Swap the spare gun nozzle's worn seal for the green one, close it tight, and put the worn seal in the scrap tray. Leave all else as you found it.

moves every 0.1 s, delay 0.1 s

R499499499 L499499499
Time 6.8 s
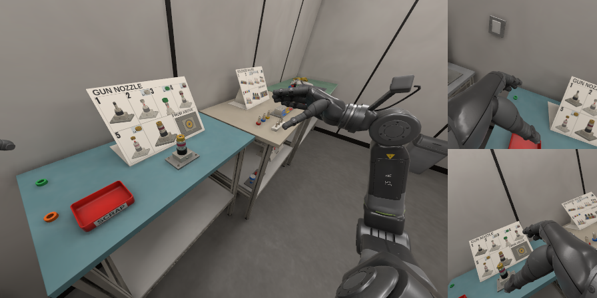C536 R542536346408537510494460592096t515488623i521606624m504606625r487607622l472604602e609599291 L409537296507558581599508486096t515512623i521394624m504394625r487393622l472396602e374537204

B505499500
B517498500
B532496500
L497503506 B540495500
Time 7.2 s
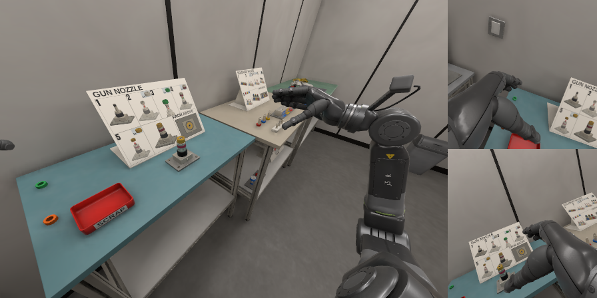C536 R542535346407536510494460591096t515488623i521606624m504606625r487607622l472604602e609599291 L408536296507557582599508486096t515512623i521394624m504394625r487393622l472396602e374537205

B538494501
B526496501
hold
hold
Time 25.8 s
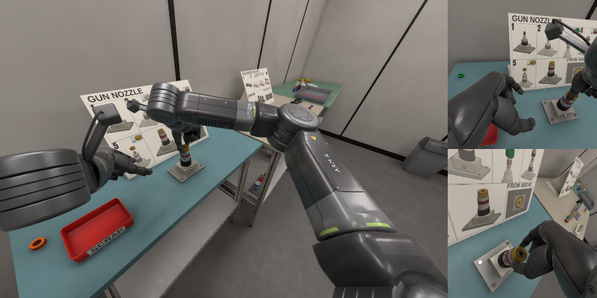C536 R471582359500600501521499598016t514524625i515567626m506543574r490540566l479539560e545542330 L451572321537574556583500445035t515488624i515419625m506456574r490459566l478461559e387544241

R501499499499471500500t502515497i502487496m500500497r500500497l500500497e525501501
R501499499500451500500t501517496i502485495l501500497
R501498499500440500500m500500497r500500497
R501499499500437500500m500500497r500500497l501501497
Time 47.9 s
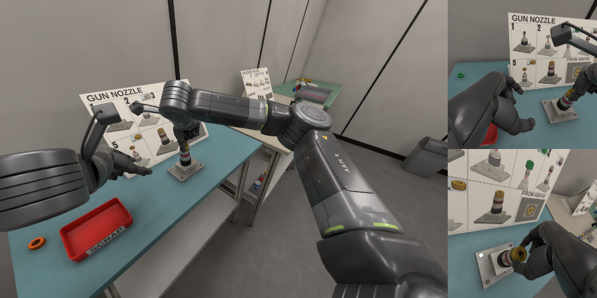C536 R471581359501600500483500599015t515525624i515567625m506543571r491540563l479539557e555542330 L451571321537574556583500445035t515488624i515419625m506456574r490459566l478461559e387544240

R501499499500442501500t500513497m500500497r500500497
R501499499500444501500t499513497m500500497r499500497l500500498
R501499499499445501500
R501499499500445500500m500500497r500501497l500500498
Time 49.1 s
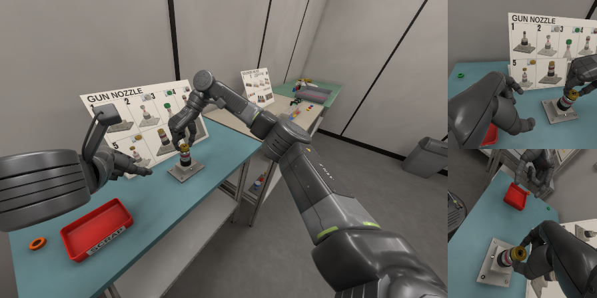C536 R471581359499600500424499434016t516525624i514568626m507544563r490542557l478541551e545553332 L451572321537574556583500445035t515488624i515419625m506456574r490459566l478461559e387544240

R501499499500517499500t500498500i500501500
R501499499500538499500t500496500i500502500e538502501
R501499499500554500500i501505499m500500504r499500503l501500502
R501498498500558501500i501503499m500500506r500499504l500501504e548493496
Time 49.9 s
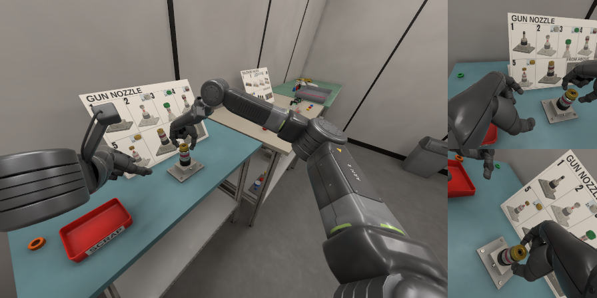C536 R471581359501600500403501525022t515521624i515574625m507543571r490540563l479539557e566550330 L451571321537574556583500445035t515488624i515419625m506456574r490459566l478461559e386544240

R500499499500554500500r500500502e487491501
R499499499500557500500m500501501
R499498499501560500500l500500501
R499498498501562500500t500504500i500496500r500500501
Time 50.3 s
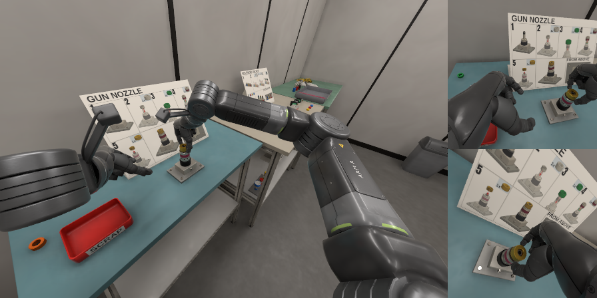C536 R471581359500600499444501583022t515521624i515574625m507543574r490540565l479539559e563546330 L450572321537574556583500445035t515488624i515419625m506456574r490459566l478461559e386544240

R499498498500562499500e446487499
R499498498500546499500t500504500
Rt500504500i500496500
R501499499t500499500
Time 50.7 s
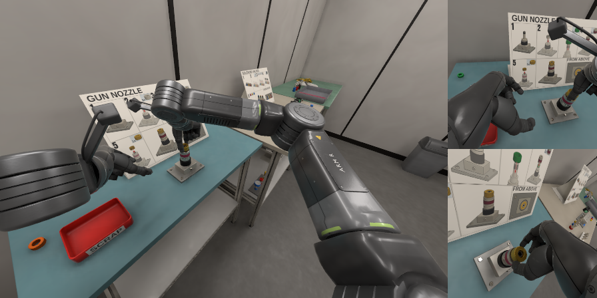C536 R471581359499600500516500599019t515523624i515570625m507544574r490540566l478539559e547541330 L451571321537574556583500445035t515488624i515419625m506456574r490459566l478461559e387544240

R502499499500498499500i500497500
R502500499500482500500t500504500i500499500
R501500499499460500500t501510498i501493498m500500498r500500498l501500499
R501499499499443500500t501515497i501488497m500500497r500500497l501500497e547510501
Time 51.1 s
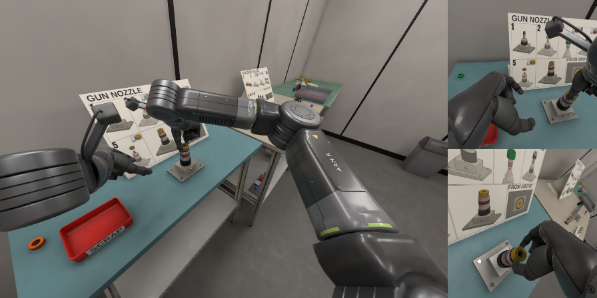C536 R471581359500600500514500599018t515523624i515568625m507544574r490540566l478539559e547541330 L451571321537574556583500445035t515488624i515419625m506456574r490459566l478461559e387544240

R501498499500438500500i502487497m500500497
R501498499500439501500t499513497m500500497r500500497
R501498499500442501500t499513497i502487497m500500497r500500497l501500498
R501498499500445501500m500500497l501501498
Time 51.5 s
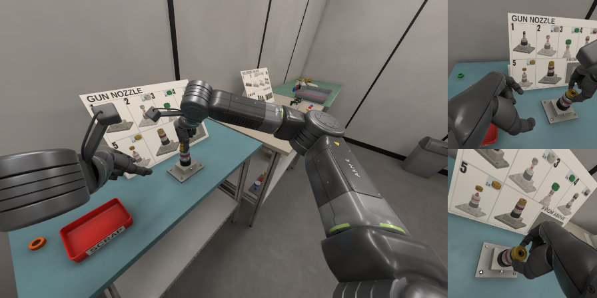C536 R471581359501600500441501581014t517527624i516567625m507544571r490540563l479539557e563546330 L451571321537574556583500445035t515488624i515419625m506456574r490459566l478461559e387544240

R500498500500446501500i501486496m500500497r500500497l500501498e502512501
R500498500500445501500t498512497m500500497r500500497l500500498
R500498500500444501500
R501499500500443501500m500500497r500501498l500501498
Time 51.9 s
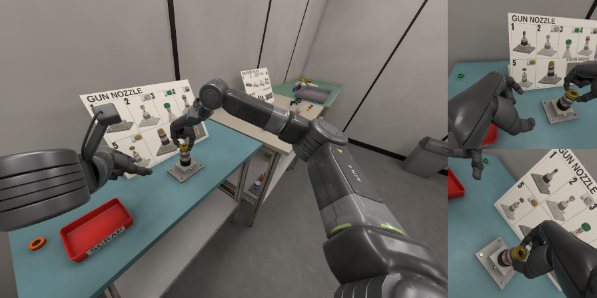C536 R471581359501600500402501521013t517527624i515568625m507544567r491540560l479540554e566551330 L451571321537574556583500445035t515488624i515419625m506456574r490459566l478461559e387544240

R501498500499440500500
R500498499499441500500
R500498499499458501500t497511497m500501498r499501499l500501499
hold
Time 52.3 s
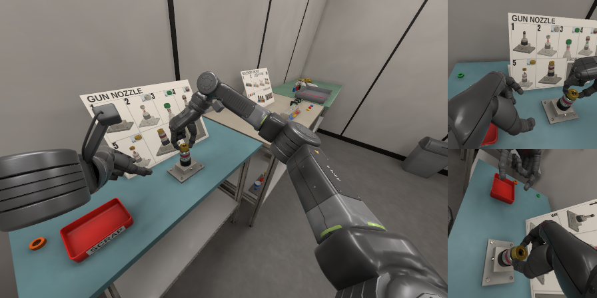C536 R471581359501600500415501447013t517528624i515568625m507544564r491541558l479541552e549554332 L451572321537574556583500445035t515488624i515419625m506456574r490459566l478461559e387544240

R501498499500495500500
Ri503485496r500501499l500500499
Ri503486497
Rt499506498i501492498
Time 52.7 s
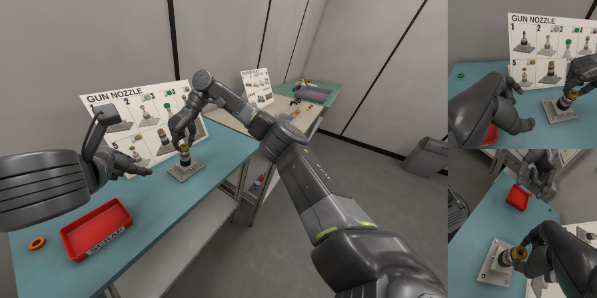C536 R471581359500600500426500433014t516528624i515568625m507545563r490542557l478542551e544554332 L451571321537574556583500445035t515488624i515419625m506456574r490459566l478461559e387544240

R500498499500501500500t500501500i499499500r500499501l500500501
R500498499500502500500t500499500i499501500l500500501
R501499499500503500500t500499500i499502500
R501499499500513500500t500498500i500502500e515500501
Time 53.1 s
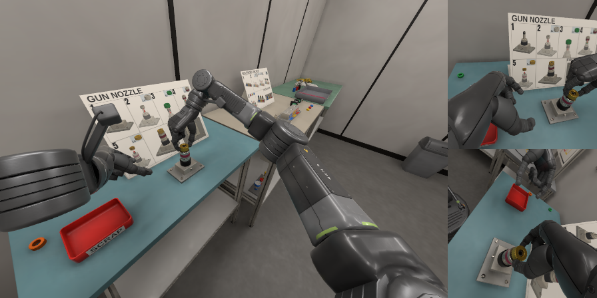C536 R471581359500600500425500434016t516526624i515569625m507545563r490541557l478542552e544554332 L451572321537574556583500445035t515488624i515419625m506456574r490459566l478461559e387544240

R500499499500534500500t500497500i500502500
R500498499500551500500t500496500i500503500e550499499
R501499498500558500500m500500501
R501498498500557501500t500497500i500501500m500499505r500500503l501499503
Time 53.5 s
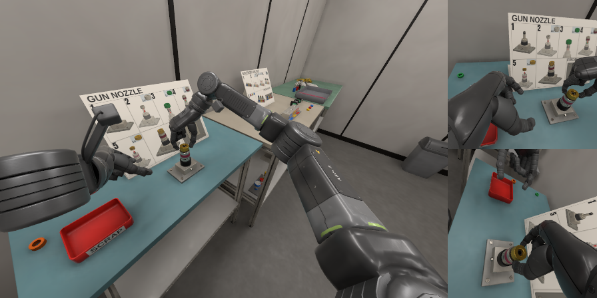C536 R471581359501600500406501467020t515524624i514572625m507545563r490541557l478542552e556554331 L451572321537574556583500445035t515488624i515419625m506456574r490459566l478461559e387544240

R500499498500556501500m500498507r500499504l500499503
R499498498500555501500m499498508l501498505
R498499498500555500500m499500506r500501504l500500503
R499498498501555500500m500501504r500501504l500500503e488490501
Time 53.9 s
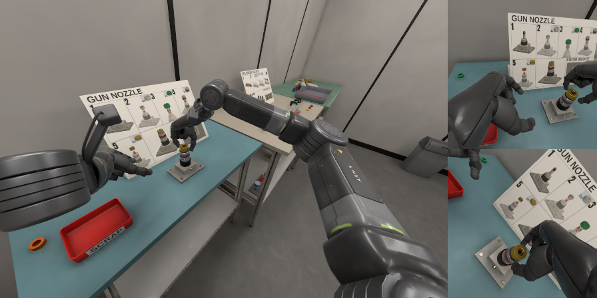C536 R471581359501600500408501539022t515521624i514573625m507543569r490540561l478540555e567550330 L450572321537574556583500445035t515488624i515419625m506456574r490459566l478461559e386544240

R499498499501557500500m500500502r500500504l500500502
R499498499500559500500t500501500i501499500m500500502r500499503l501499503
R499499499500561500500t500505500i501494500l501499502
R499499498500563499500i500494500e447486499
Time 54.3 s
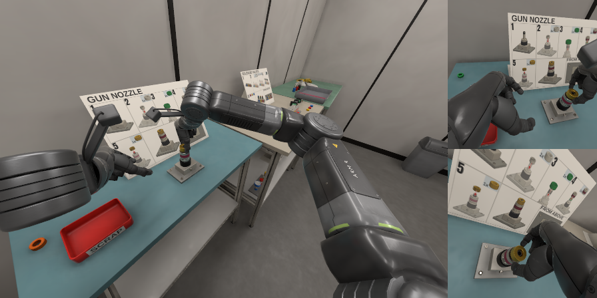C536 R471581359500600500460500591022t515521624i515573625m506543573r490540565l478540559e560546331 L450572321537574556583500445035t515488624i515419625m506456574r490459566l478461559e386544241

R500499498501548499500t500505500e457482496
Rt500499500i500495500
Ri500494500
R502499499499499500500t500501500i500498500
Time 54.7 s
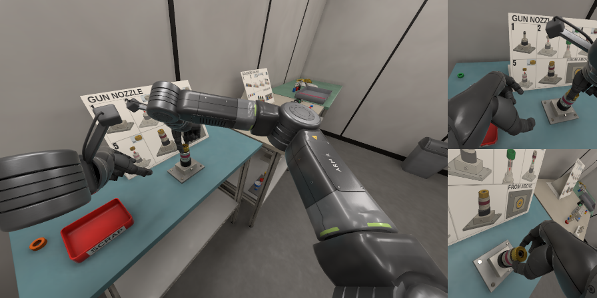C536 R471581359500600501520499598016t515524625i515568626m506543574r490540566l479539560e546541330 L451572321537574556583500445035t515488624i515419625m506456574r490459566l478461559e387544241

R501499499499484500500t501508499i501494498m500500499r500500499l500500499e513500501
R500500498499462500500t501514497i502489496m500500497r500500497l500500497
R501499498500445500500t501516496i502485495l501500497
R501499499500438500500m500500497r500500497
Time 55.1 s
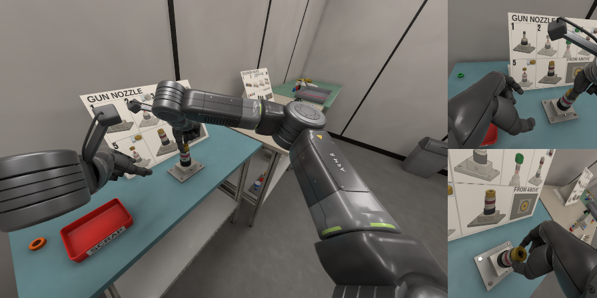C536 R471581359500600500500500600015t516525624i515566625m506543573r490540565l479539559e551541330 L451572321537574556583500445035t515488624i515419625m506456574r490459566l478461559e387544240

R501499499500439500500t500513497m500500497r500500497l501501498
R501498499500441500500m500500497l500500498
R501498499500444501500m500500497r500500497l500500498
R501498499500446501500m500500497r500500497l500500498
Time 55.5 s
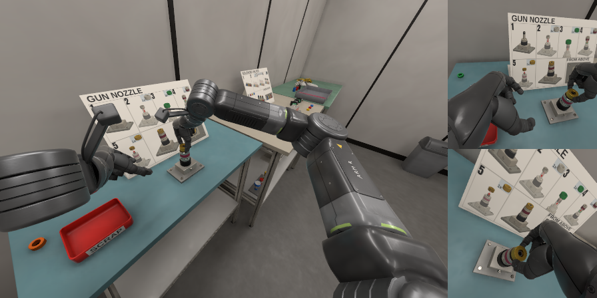C536 R471581359501600500428501569013t516527624i515567625m506543569r490540562l479540556e565548330 L451571321537574556583500445035t515488624i515419625m506456574r490459566l478461559e387544240

R501499499500446501500
R501499499499445501500t499512497m500500497r500501497l500501498e480511504
R501499499499443500500
R501498500499441500500
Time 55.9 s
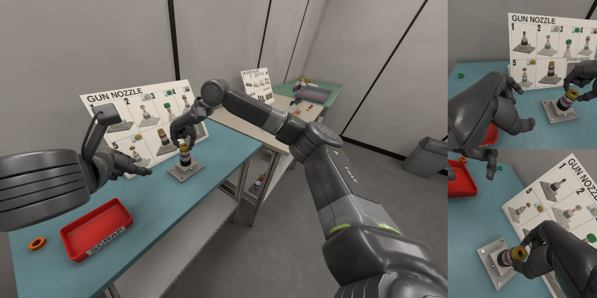C536 R471581359501600501400501504013t516527624i515567625m506543566r491540559l479540553e564553331 L451571321537574556583500445035t515488624i515419625m506456574r490459566l478461559e387544240

R501499499499440500500t498510498i502487497m500501499l500501499e442496501
R501498499499456501500t499504499i501494499l500500499
R501498499t500499500i500501500m500500501r500500501l500500501
R501499499500496499500t500499500i500501500
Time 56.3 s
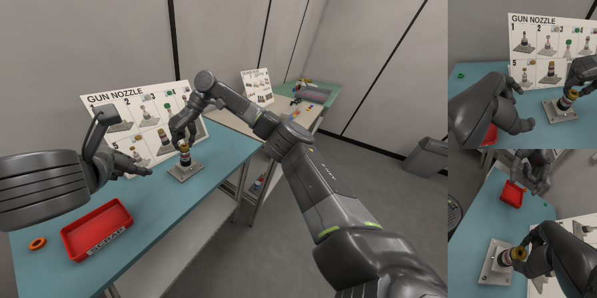C536 R471581359499600500422500437014t516527624i515568625m507544564r491541557l478541552e546553332 L451572321537574556583500445035t515488624i515419625m506456574r490459566l478461559e387544240

R501499499500503499500t500498500i500501500
R501499499500521499500t500497500i500501500
R501499499500542500500t500495500i500504500e544501501
R501499498500555500500t499496500m500500504r500500502l500500502
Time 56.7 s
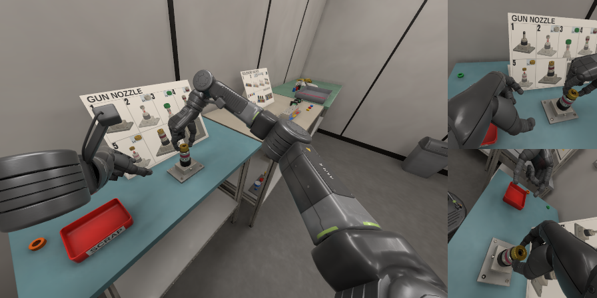C536 R471581359500600500419500441017t516525624i515570626m506544565r491541558l478541553e548553332 L451572321537574556583500445035t515488624i515419625m506456574r490459566l478461559e387544240

R501498498500558501500t499497500m500500506r500498503l500500503
R500498498500557501500m500500506r500499506l501498505
R499498498500554501500m500500505
R499498498500553501500i500499500m500500502e509481496
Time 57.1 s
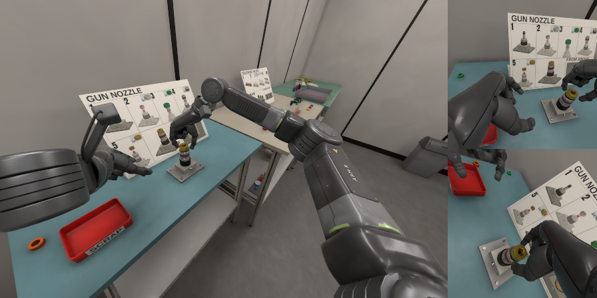C536 R471581359501600500401501511023t516521624i514574626m507543571r491539562l478540556e565551330 L451571321537574556583500445035t515488624i515419625m506456574r490459566l478461559e386544240

R499498498500553500500m500500502l500500502e496487499
R500499499500555500500r499501501
R499499499500558500500
R499498499501560500500t499502500i500496500r500501501
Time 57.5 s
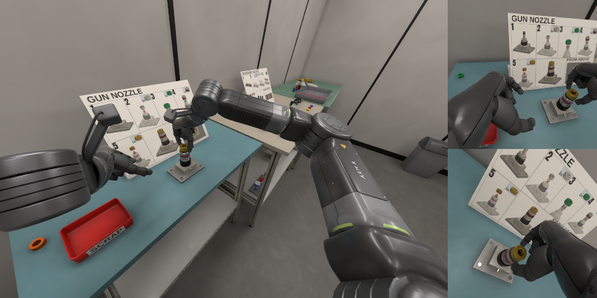C536 R471581359500600499432501573023t516521624i515573626m507543573r490540565l479539559e565546330 L450572321537574556583500445035t515488624i515419625m506456574r490459566l478461559e386544241

R499498498501563500500t499505500i500493500r500500501
R499499498500561499500
R500499498500541499500t500504500i500493500
Rt501499500i501493500
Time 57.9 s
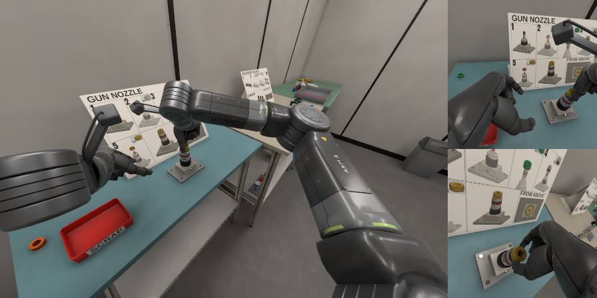C536 R471581359499600500505500600017t514523624i515568626m507543574r490540566l479539560e549542330 L450572321537574556583500445035t515488624i515419625m506456574r490459566l478461559e387544241

R501499499500503499500t501503500i501495499
R501499499499496499500t501509498i501491497m500500499r500500498l500500498e502496499
R501499498499480500500t501515496i502487495m500500497r500500497
R501499498500462500500t501515496i502485495l501500497
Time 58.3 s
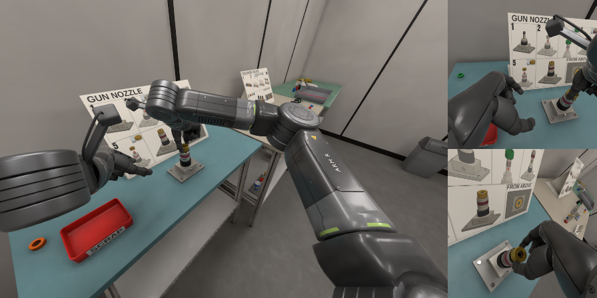C536 R471581359500600500519500598016t515524625i515566626m507543574r490540566l479539559e545541330 L451572321537574556583500445035t515488624i515419625m506456574r490459566l478461559e387544240

R501498499500449500500t501515496i503484495m500500497r500500497l501501497
R501498499500446500500t500514497m500500497r500500497
R501498499500445501500m500500497l501500498e536514499
R501497499500445501500m500500497r500500497l500500498
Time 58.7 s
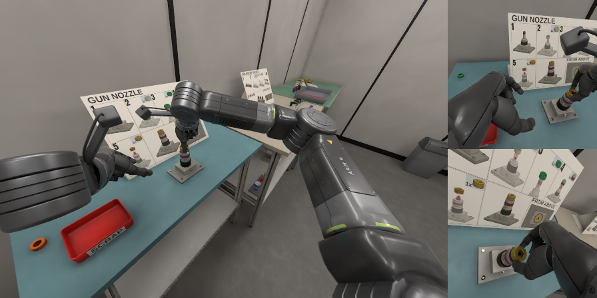C536 R471581359501600500463501593014t516526624i515566625m507543570r490540562l479540556e558545331 L450572321537574556583500445035t515488624i515419625m506456574r490459566l478461559e387545240

R501497499500444501500
R501497499500444501500m500500497r500501497l500500498
R501497499500445501500
R501497499500446501500m500500497r500501498l500501498e483511504
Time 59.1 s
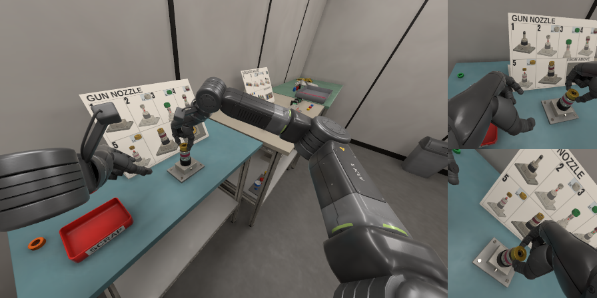C536 R471580359501600500410501544014t516526624i516567625m507543567r490540559l479540554e567550330 L451571321537574556583500445035t515488624i515419625m506456574r490459566l478461559e387544240

R501496499500445500500
R501496499499447500500
R501496499499463501500t499512497m500501499r499501499l500501499
R501497499499482501500
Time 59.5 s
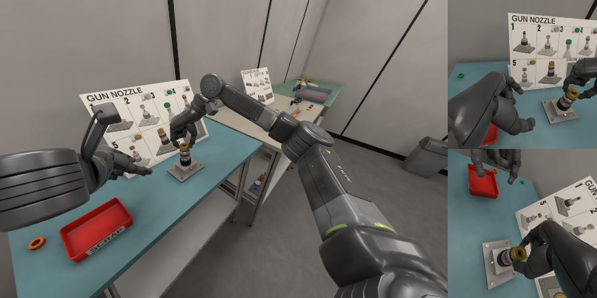C536 R471580359501600501403501474014t515527624i516567626m507543564r490541557l478541552e558553331 L451571321537574556583500445035t515488624i515419625m506456574r490459566l478461559e387544240

hold
Rm500501499r500502499
R501499499500500500500
R501496499 Lt500499500i500501500
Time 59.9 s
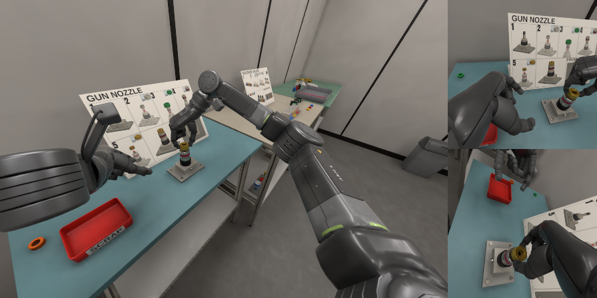C536 R471580359500600500409500459014t514527624i516567626m507545563r490542556l478542551e554554332 L451571321537574556583500445035t515488624i515419625m506456574r490459566l478461559e387544240

R501490499
R500484500499502500500 L501500502500501500500
R501480500497505500500 L504501509500504500500
R501480500495508501500t503514497 L508504520501508500500
